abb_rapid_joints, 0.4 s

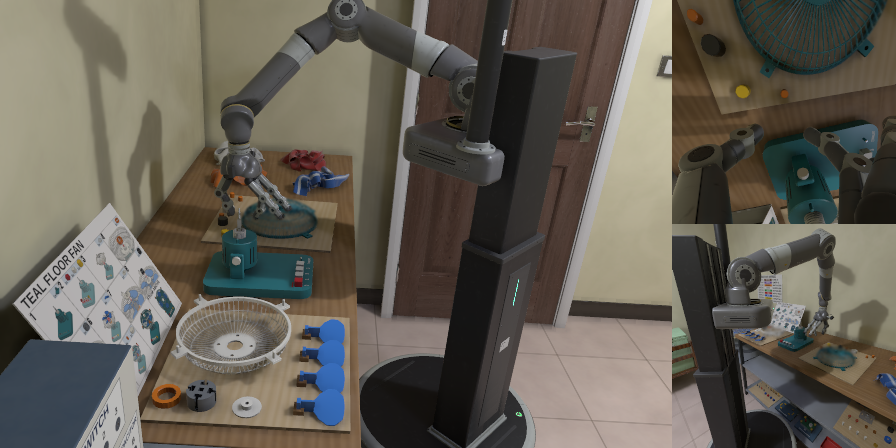R joints -20 65 34 84 -57 56 -156, 503 418 123, -5 -3 -100, -87 -50 6, 54, tips 0 -40 176, 30 124 158, 0 37 178, -30 124 158. Torso joints 910. Base. Camera -748 1331 805, 63 -65 -42, -70 -71 6
MoveAbsJ [-20.5,64.6,34.1,83.5,-56.8,56.4,-155.6], vmax, fine, tool0;
g_MoveTo 53.8;
Set_thumb [0.0,-39.8,175.6];
Set_index [30.3,123.8,157.6];
Set_middle [0.0,37.3,178.2];
Set_ring [-30.3,123.9,157.6];
Set_torso [910.0];
Set_base [0.0,0.0,0.0];

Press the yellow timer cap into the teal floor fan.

MoveAbsJ [-21.4,74.5,32.1,65.9,-56.1,60.9,-161.7], vmax, fine, tool0;
g_MoveTo 54.0;
Set_thumb [0.0,-40.0,175.5];
Set_index [30.3,123.6,157.9];
Set_middle [0.0,37.5,178.1];
Set_ring [-30.3,124.5,157.0];
Set_base [0.1,0.0,0.0];
